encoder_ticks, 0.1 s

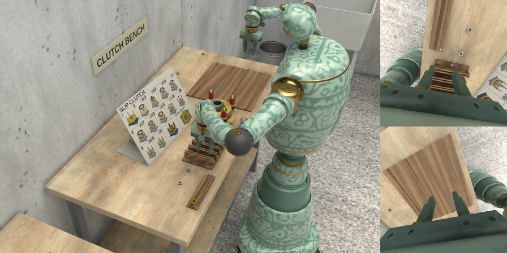R joints 119 80 -113 119 -120 109 -76, 369 -390 216, 0 0 -100, -98 20 0, 43. L joints 98 81 -109 130 109 -93 -12, 324 346 123, 0 -1 -100, 100 -1 0, 44. Torso joints 407. Base. Camera -143 1514 1273, 32 -71 -63, -91 -41 -1
3406,2958,764,3399,679,3289,1187,43,3168,2968,803,3533,3283,990,1910,44,407,0,0,2048

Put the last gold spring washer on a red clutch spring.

3406,2957,763,3399,679,3289,1187,43,3137,3055,803,3494,3251,1019,1779,44,407,0,0,2048
